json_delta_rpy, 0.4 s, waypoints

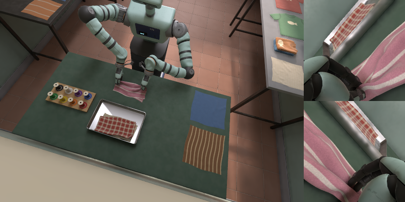R 535 -94 804, 8 0 -100, 100 -2 8, 30, tips 12 18 105, 18 61 105, 4 61 106. L 539 92 817, 8 0 -100, -100 2 -8, 0, tips 14 -36 102, 18 -47 105, 7 -44 103. Base. Camera 1061 224 1754, -42 -4 -91, -27 96 8

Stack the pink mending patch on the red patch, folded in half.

{"right": {"position": {"x": 8.9, "y": -0.9, "z": 22.5}, "rotation": {"roll": -0.1, "pitch": 0.5, "yaw": -0.4}, "grip": 0.37, "thumb": {"thumb_x": 0.2, "thumb_y": 0.1, "thumb_z": 0.0}, "index": {"index_x": 0.0, "index_y": -0.2, "index_z": 0.0}, "middle": {"middle_x": 0.0, "middle_y": -0.1, "middle_z": 0.0}}, "left": {"position": {"x": -0.2, "y": 0.0, "z": 0.2}, "thumb": {"thumb_x": 3.9, "thumb_y": -30.8, "thumb_z": -20.0}, "index": {"index_x": -2.3, "index_y": 24.0, "index_z": -13.3}, "middle": {"middle_x": -2.6, "middle_y": 8.5, "middle_z": -4.8}}, "base": {"forward": -0.1, "left": 0.0, "turn_left": 0.0}}
